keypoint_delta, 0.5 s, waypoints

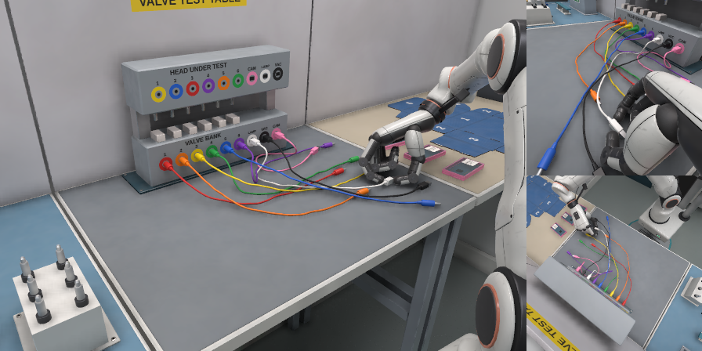R 302 463 865, -11 87 -49, -98 0 22, 7, tips 25 48 154, 25 90 156, 9 63 93, -14 60 82, -31 58 74. Base. Camera 1312, 1 45 89, 100 -1 0

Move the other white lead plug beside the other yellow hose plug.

R500478500505501498496501501t500498500i500499500m500499509r500497508l501500505 B500500500
